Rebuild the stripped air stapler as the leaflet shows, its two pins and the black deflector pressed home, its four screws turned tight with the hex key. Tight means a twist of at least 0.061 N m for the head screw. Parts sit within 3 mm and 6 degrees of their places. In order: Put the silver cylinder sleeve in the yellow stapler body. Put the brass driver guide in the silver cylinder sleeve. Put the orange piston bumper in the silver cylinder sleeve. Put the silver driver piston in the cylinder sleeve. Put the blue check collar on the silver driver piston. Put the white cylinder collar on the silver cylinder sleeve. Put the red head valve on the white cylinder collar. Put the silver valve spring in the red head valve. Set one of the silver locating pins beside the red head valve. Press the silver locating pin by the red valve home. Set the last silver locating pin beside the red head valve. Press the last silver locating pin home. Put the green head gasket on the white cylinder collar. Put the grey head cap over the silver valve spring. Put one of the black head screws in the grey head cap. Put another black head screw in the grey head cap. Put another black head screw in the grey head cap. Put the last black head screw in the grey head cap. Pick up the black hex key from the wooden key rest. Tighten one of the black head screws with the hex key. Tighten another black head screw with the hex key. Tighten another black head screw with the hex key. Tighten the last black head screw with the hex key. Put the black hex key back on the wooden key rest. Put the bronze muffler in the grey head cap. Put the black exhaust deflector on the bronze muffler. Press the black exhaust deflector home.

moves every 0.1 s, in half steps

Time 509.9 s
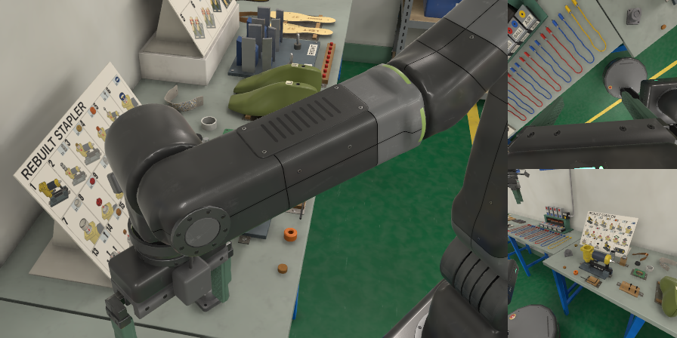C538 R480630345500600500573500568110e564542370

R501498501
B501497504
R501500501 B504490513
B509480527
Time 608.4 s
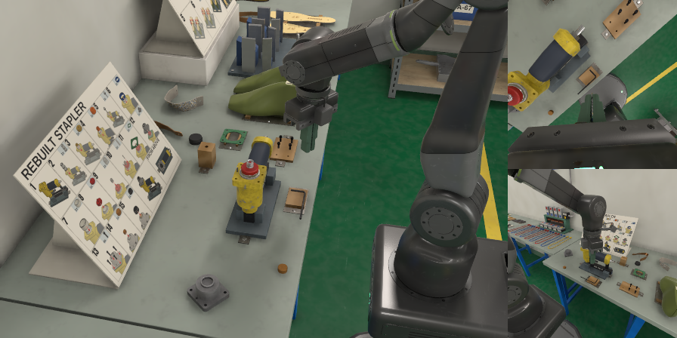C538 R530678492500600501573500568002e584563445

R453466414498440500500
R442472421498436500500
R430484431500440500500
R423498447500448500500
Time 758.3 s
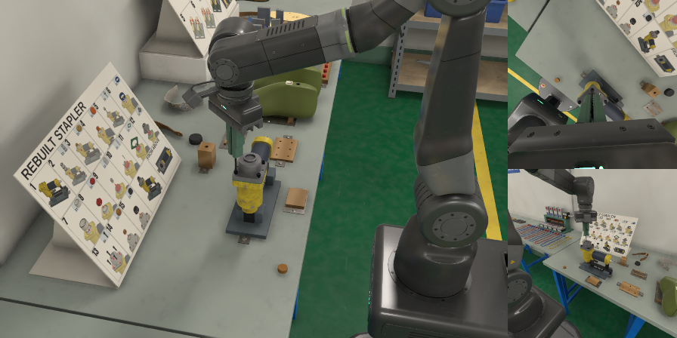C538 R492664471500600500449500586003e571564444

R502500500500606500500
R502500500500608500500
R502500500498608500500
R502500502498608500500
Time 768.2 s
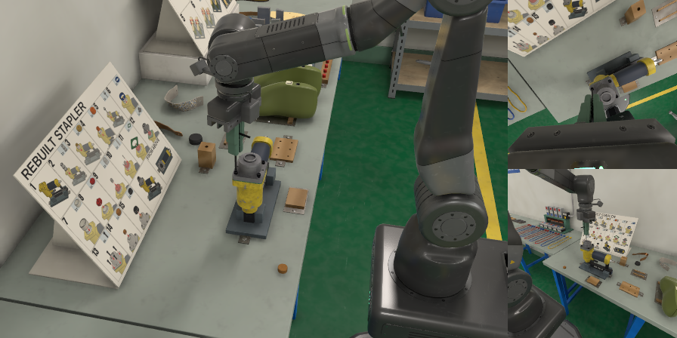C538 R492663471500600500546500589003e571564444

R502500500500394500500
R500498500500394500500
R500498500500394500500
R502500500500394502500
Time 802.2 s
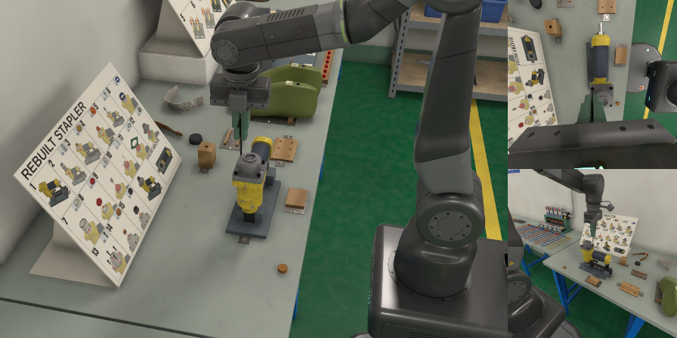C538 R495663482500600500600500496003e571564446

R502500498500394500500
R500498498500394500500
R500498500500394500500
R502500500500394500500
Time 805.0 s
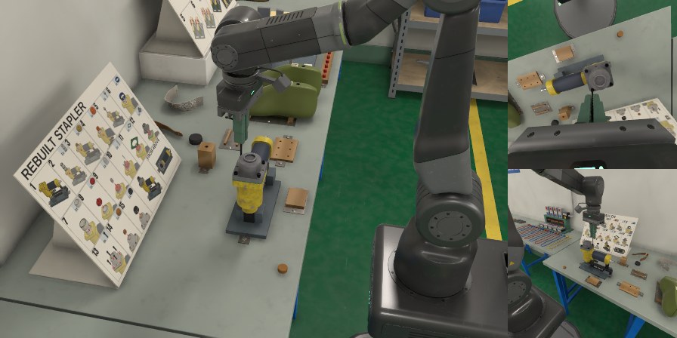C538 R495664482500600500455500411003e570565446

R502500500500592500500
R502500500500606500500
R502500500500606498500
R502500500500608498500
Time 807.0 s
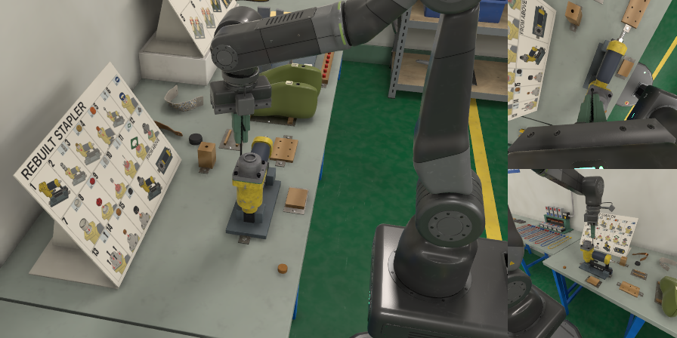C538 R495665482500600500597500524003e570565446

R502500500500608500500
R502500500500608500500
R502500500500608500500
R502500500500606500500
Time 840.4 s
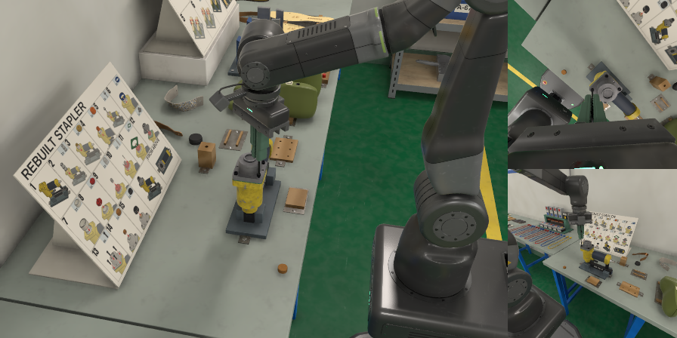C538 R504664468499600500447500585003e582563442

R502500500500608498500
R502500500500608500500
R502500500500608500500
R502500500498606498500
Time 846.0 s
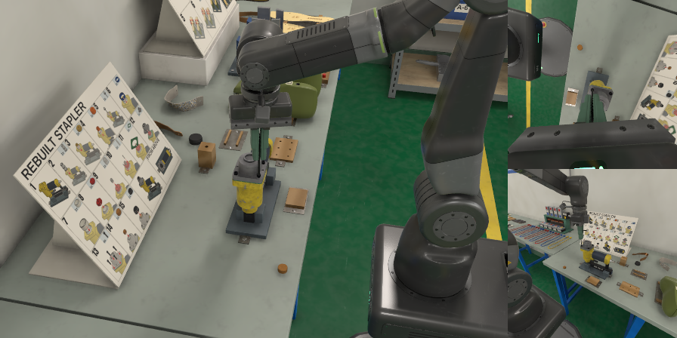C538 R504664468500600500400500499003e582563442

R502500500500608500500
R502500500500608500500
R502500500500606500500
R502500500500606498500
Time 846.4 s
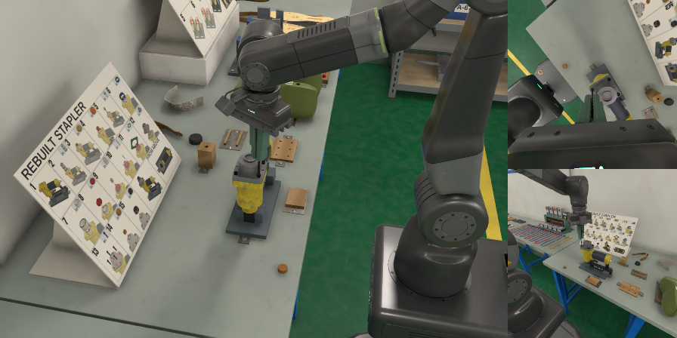C538 R504664468499600500424499565003e582563442

R502500500500608498500
R502500500500608500500
R502500500500608500500
R502500500498608500500
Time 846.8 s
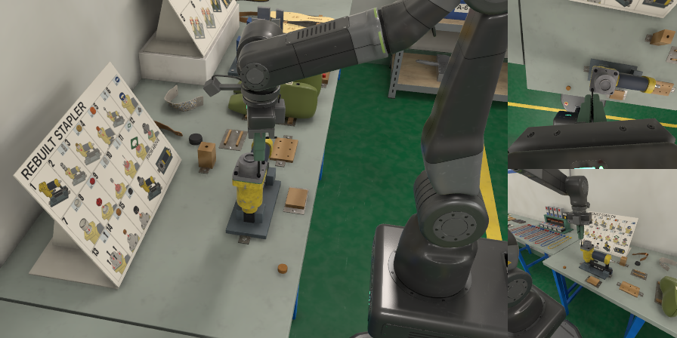C538 R504665468500600501507499600003e582563442

R502500500498608500500
R502500500500608498500
R502500500500608498500
R502500500500606500500
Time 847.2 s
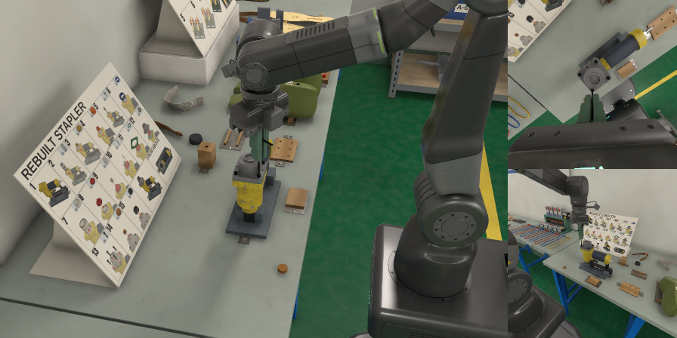C538 R504665468500600500578500563003e582563442

R502500500500606500500
R502500500498608500500
R502500500498608500500
R502500500500608500500
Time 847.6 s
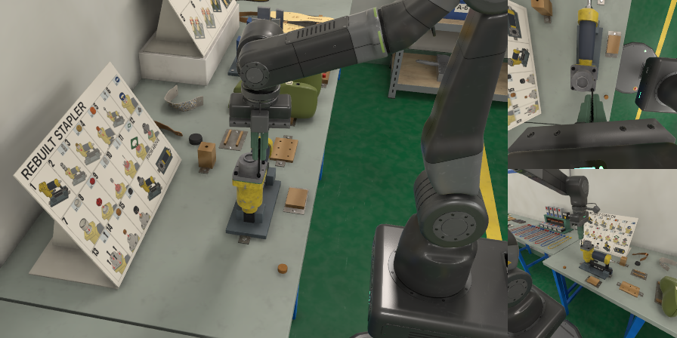C538 R504665468500600500600500496003e582563442

R502500498500608498500
R502500500500608500500
R502498500500598500500
R502492500500554500500
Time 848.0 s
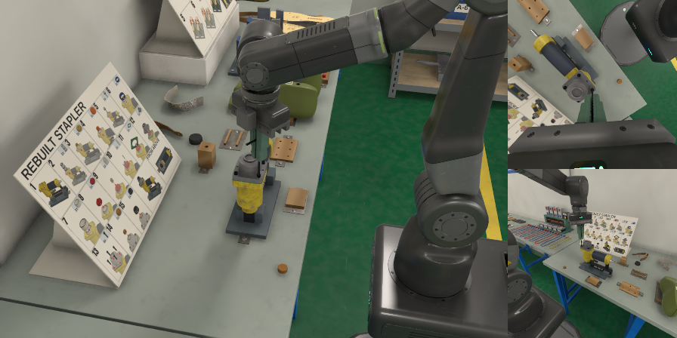C538 R504665468500600500567500426003e582563442

R502486500500500500500
R502488500500448500500
R500496500500412500500
R500500500500396500500
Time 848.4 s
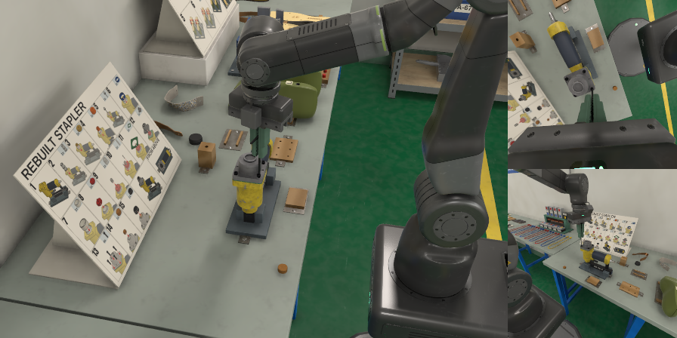C538 R504663468500600500586500450003e583563442

R500500500500394500500
R500500500500394500500
R500500500500394500500
R500500500500394500500
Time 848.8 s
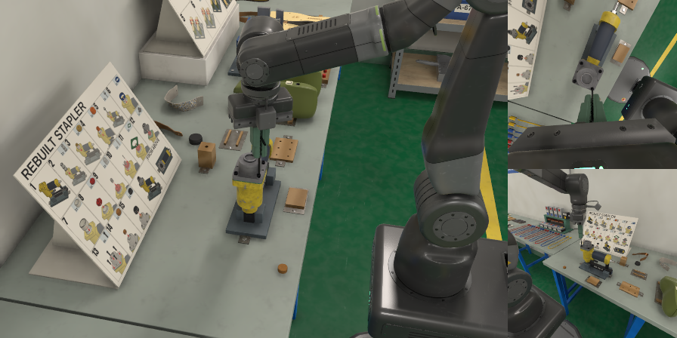C538 R504663468500600500596500528003e583563442

R502498500500394500500
R502498500500394500500
R500500500500394500500
R500500500500394500500
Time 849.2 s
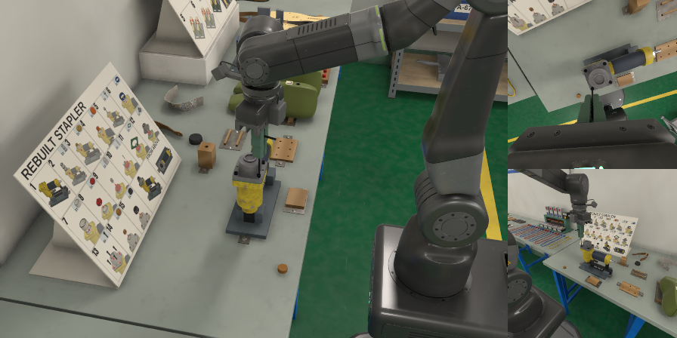C538 R504663468500600500545500589003e583563442

R500500500502394500500
R502500500502394500500
R502500500500394500500
R500500500500394500500
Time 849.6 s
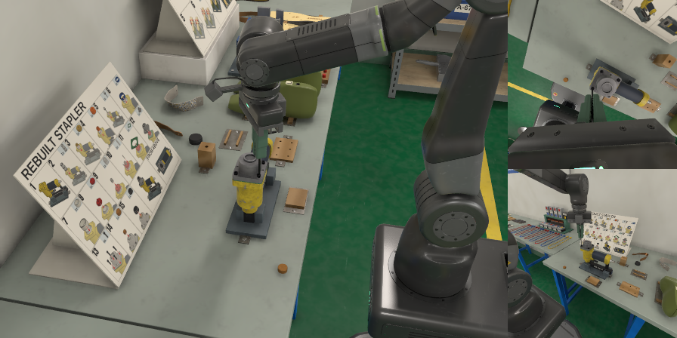C538 R504663468500600500457500590003e582563442

R500498500500394500500
R500498500500394500500
R500500500500394500500
R502500500500394500500
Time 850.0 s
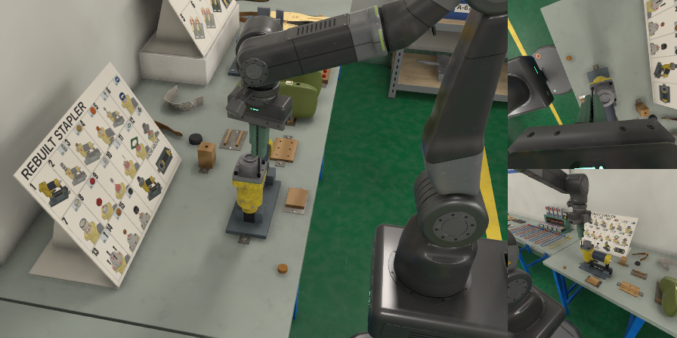C538 R504663468500600500405500531003e582563442

R502500500500394500500
R500500500500394500500
R500500500500394500500
R500500500500394502500
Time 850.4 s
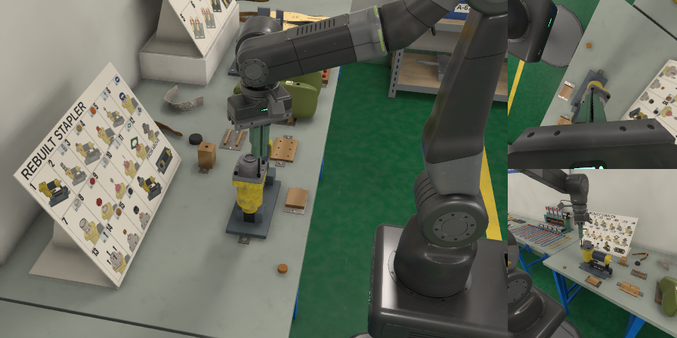C538 R504663468500600500412500452003e582563442

R502500500500394502500
R502498500500394500500
R500498500500402500500
R500502500500440500500
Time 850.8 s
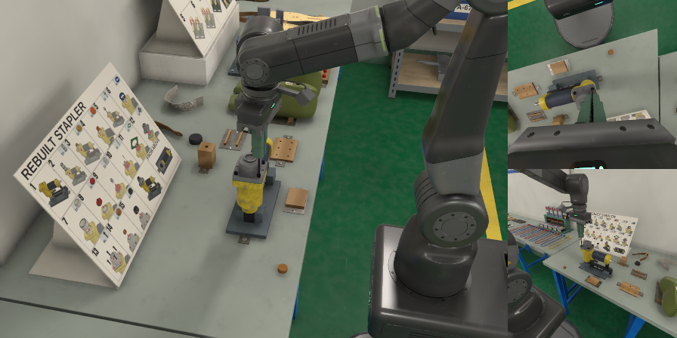C538 R504663468500600500462500407003e582563442

R502506500500480500500
R502506500500496500500
R500506500
hold
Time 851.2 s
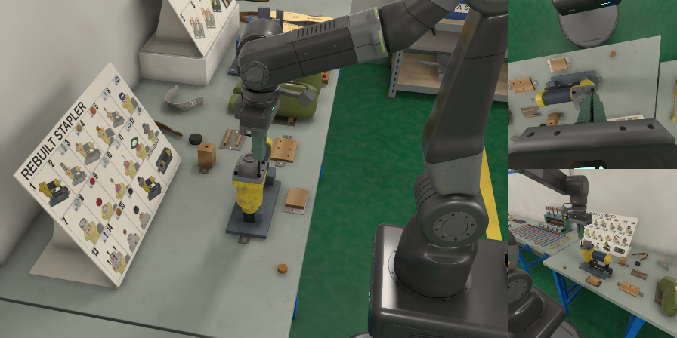C538 R504664468500600500471500404003e582563442

hold
R502500500
hold
R502500500500508500500
R500500500500546500500
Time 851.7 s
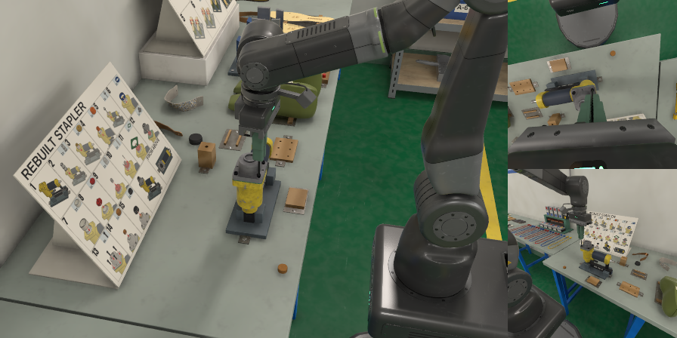C538 R504665468500600500469500405003e582563442

R500500500500586500500
R502500500500604500500
R502500500500606500500
R502500500500606500500
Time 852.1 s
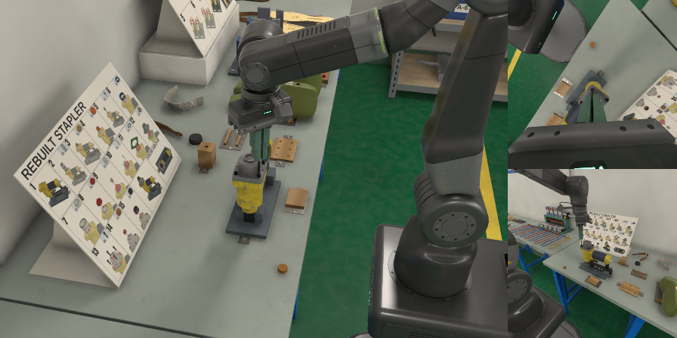C538 R504665468499600500409500459003e582563442

R502500500500608498500
R502500500500608498500
R502500500500608500500
R502500500500608500500
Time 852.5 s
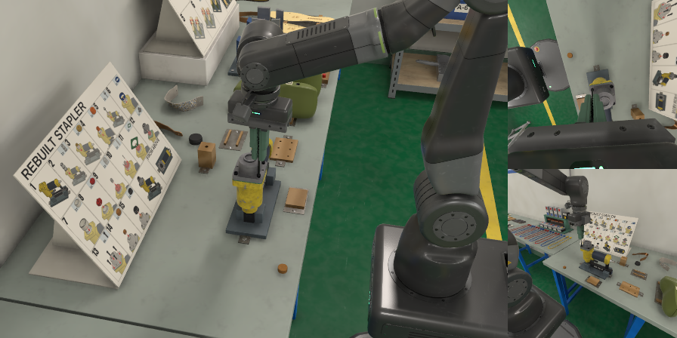C538 R504665468499600500408499539003e582563442

R502500500500606500500
R502500500498606498500
R502500500498608498500
R502500500500608498500
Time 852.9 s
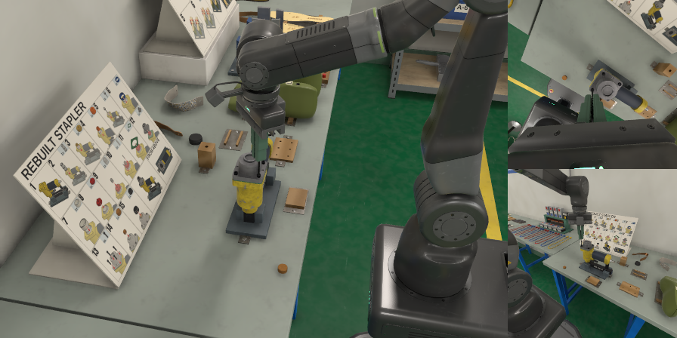C538 R504665468500600500466500594003e582563442

R502500500500608500500
R502500500500608500500
R502500500500608500500
R502500500500608498500
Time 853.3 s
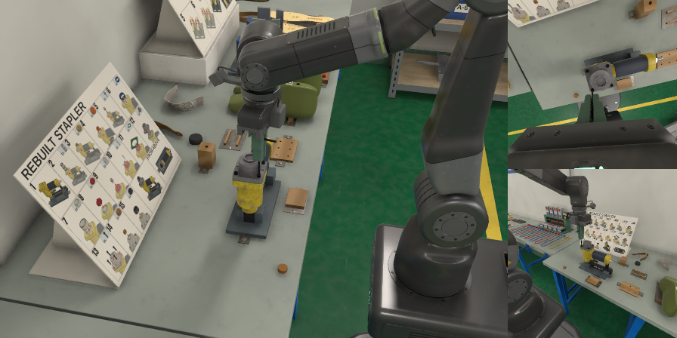C538 R504665468500600501546500589003e582563442

R502500500498608498500
R502500500498606500500
R502500500500606500500
R502500500500608500500
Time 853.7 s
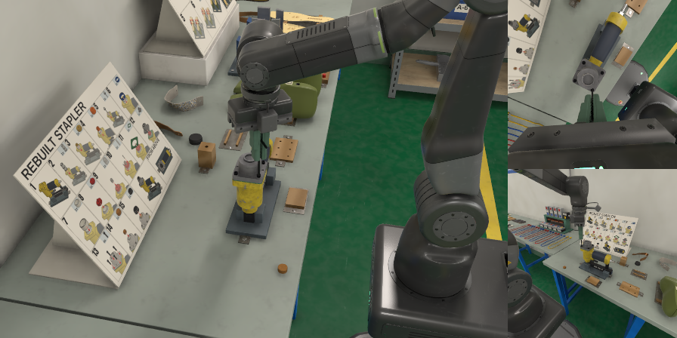C538 R504665468500600500596500527003e582563442

R502500500500608500500
R502500500500608500500
R502500500500608498500
R502500500500608500500
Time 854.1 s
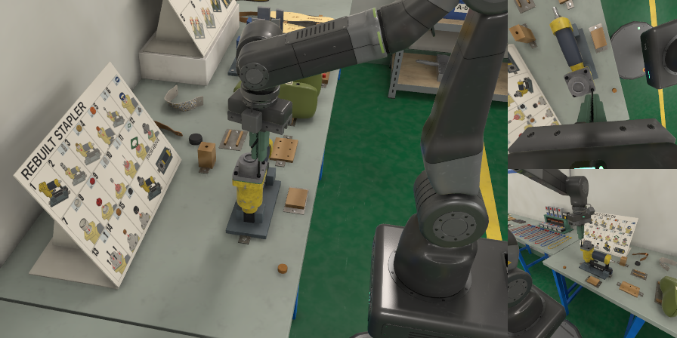C538 R504665468500600500585500447003e582563442

R502498500500598500500
R502492500500554500500
R502486500500500500500
R502490500500448500500
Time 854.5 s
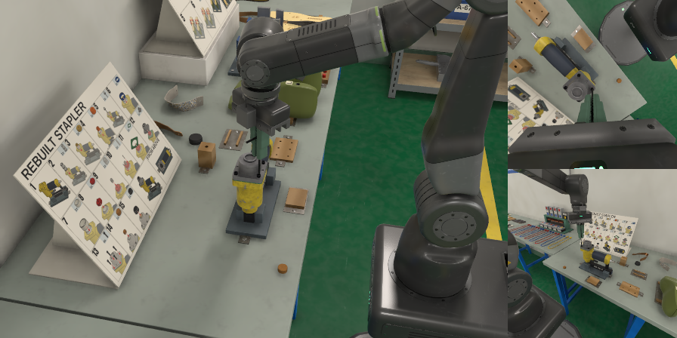C538 R504663468500600500570500428003e582563442

R500496500500412500500
R500498500500396500500
R500500500500394500500
R500500500500394500500
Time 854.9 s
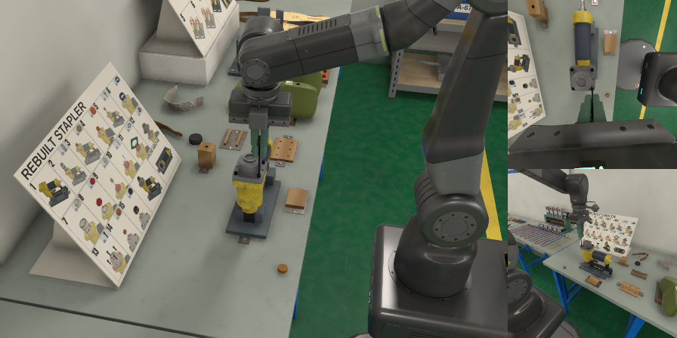C538 R504663468500600500600500498003e583563442

R500500500500394500500
R500500500500394500500
R502500500500394500500
R502498500500394500500
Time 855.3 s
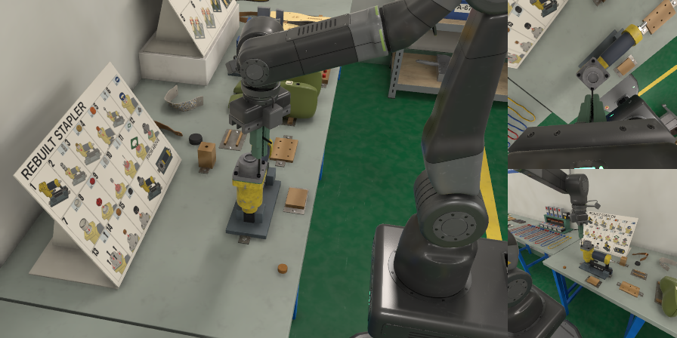C538 R504663468500600500570500571003e582563442

R500498500500394500500
R500500500500394500500
R500500500502394500500
R502500500502394500500
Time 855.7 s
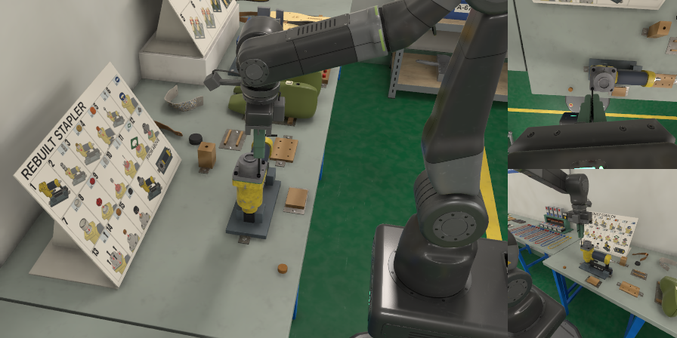C538 R504663468500600500496500600003e582563442

R502500500500394500500
R500500500500394500500
R500500500500394500500
R500500500500394500500
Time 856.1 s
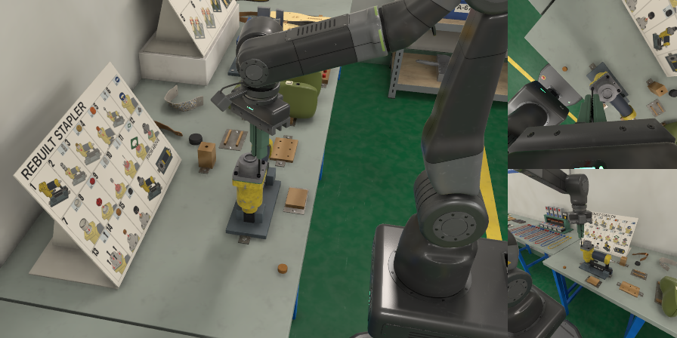C538 R504663468500600500425500566003e582563442

R500498500500394500500
R502498500500394500500
R502500500500394500500
R500500500500394502500
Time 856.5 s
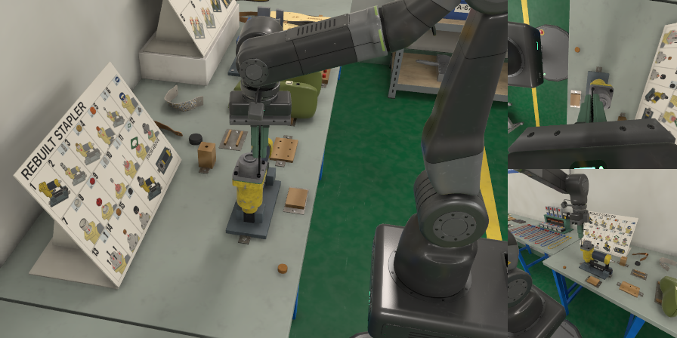C538 R504663468500600500400500491003e582563442

R500500500500394502500
R502500500500394500500
R502500500500394500500
R500500500500394500500
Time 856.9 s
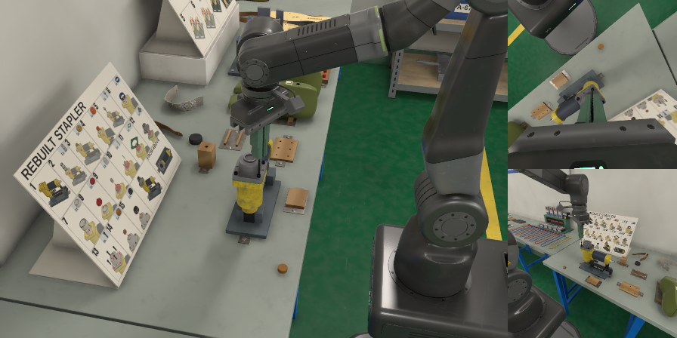C538 R504663468500600500438500421003e582563442

R500500500500402500500
R500502500500440500500
R502504500500480500500
R502506500500496500500
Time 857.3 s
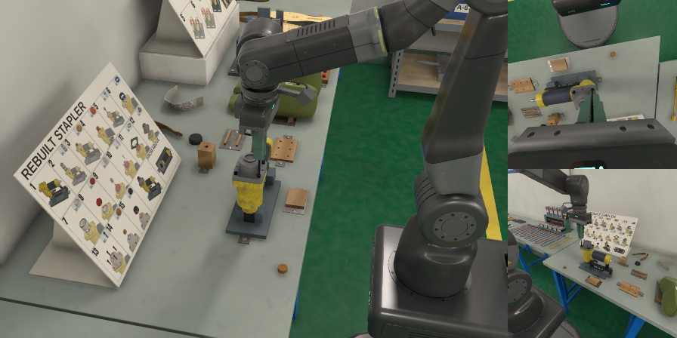C538 R504664468500600500471500404003e582563442

R500506500
hold
hold
R502500500
hold
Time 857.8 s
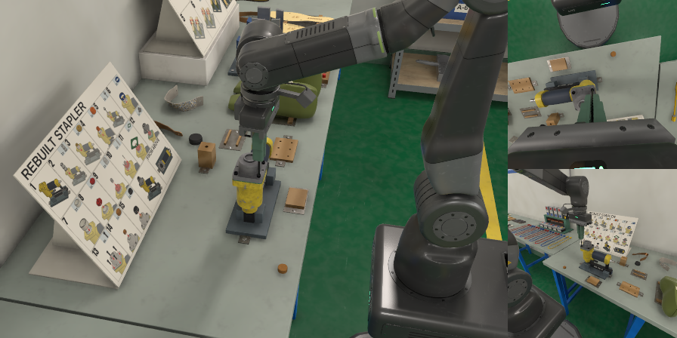C538 R504665468500600500471500404003e581563442

R502500500500508500500
R502500500500546500500
R502500500500586500500
R502500500500604500500
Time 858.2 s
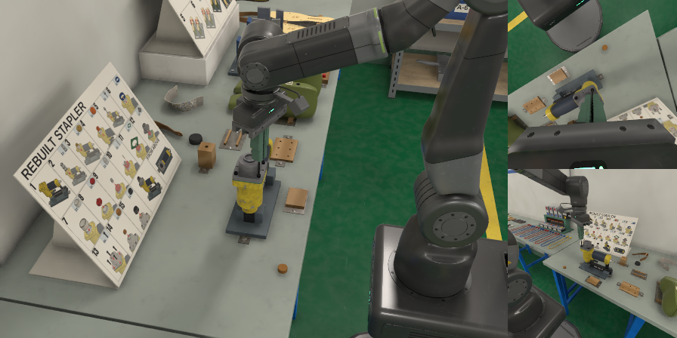C538 R504665468499600500433500426003e582563442

R502500500500606498500
R502500500500608498500
R502500500500608500500
R502500500500608500500
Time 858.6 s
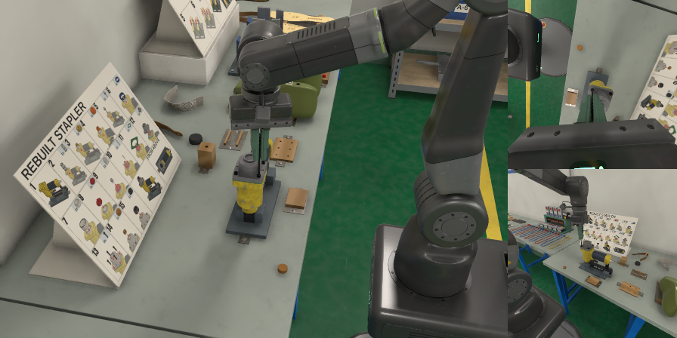C538 R504665468499600500400499499003e582563442

R502500500500608498500
R502500500500606498500
R502500500500606500500
R502500500500608500500
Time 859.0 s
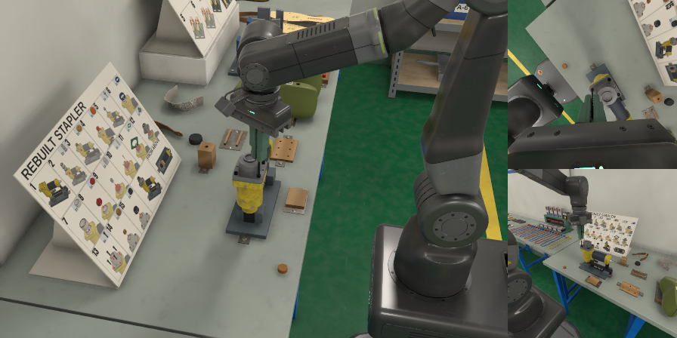C538 R504665468499600500431499572003e582563442

R502500500498608500500
R502500500498608498500
R502500500500608498500
R502500500500608498500
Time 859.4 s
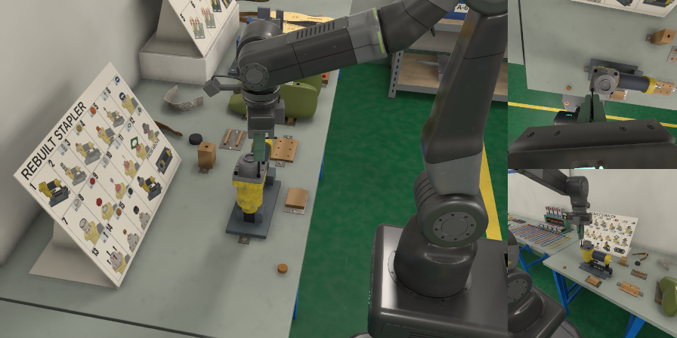C538 R504665468500600500507500600003e582563442

R502500500500608500500
R502500500500608500500
R502500500500606500500
R502500500498606500500
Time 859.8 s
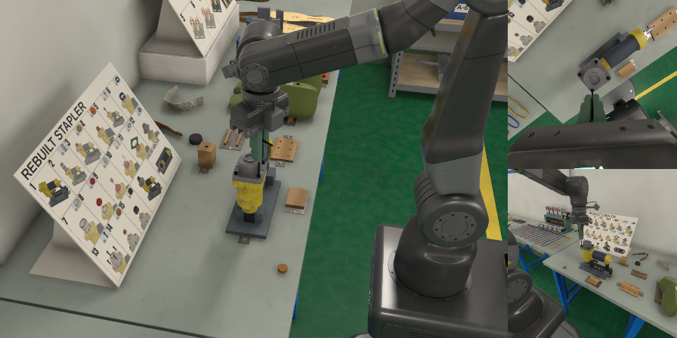C538 R504665468500600501578500563003e582563442

R502500500498608500500
R502500500500608498500
R502500500500608498500
R502500500500608500500
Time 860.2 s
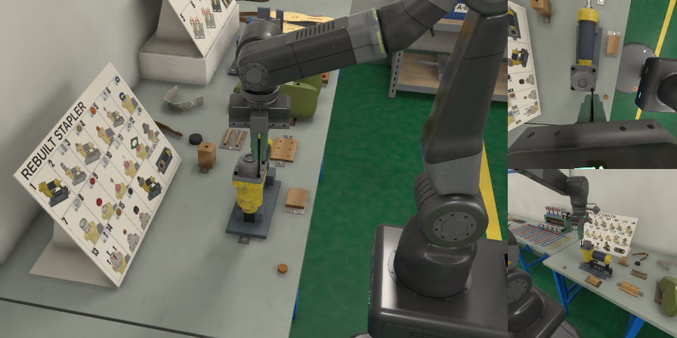C538 R504665468500600500599500486003e581563442

R502500500500608500500
R502500500500608500500
R502498500500598500500
R502492500500554500500
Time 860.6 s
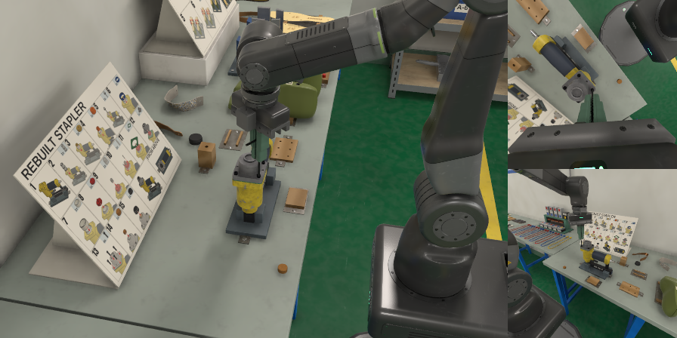C538 R504665468500600500567500426003e582563442

R502486500500500500500
R502490500500448500500
R500496500500410500500
R500498500500396500500
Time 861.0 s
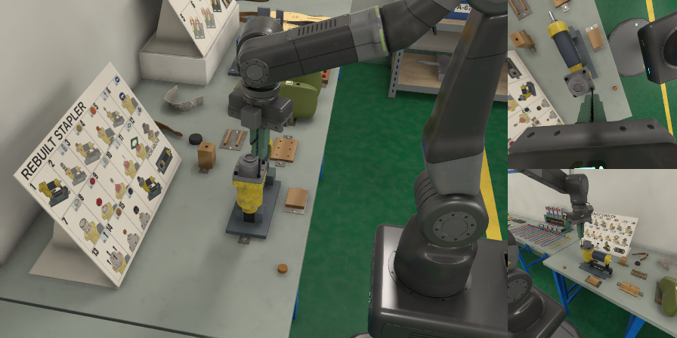C538 R504663468500600500591500459003e582563442

R500500500500396500500
R500500500500396500500
R500500500500394500500
R502500500500394500500
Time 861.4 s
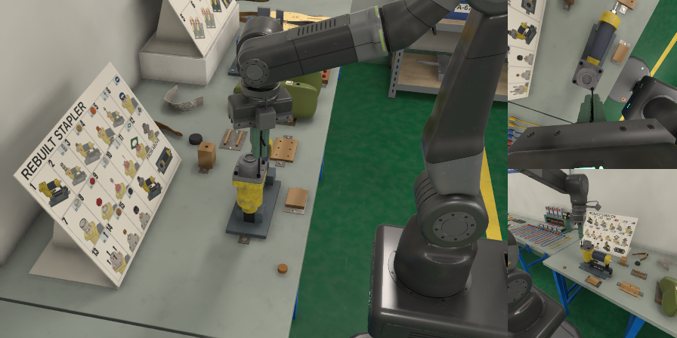C538 R504663468500600500593500537003e582563442

R502500500500394500500
R500498500500394500500
R500498500500394500500
R500500500500394500500
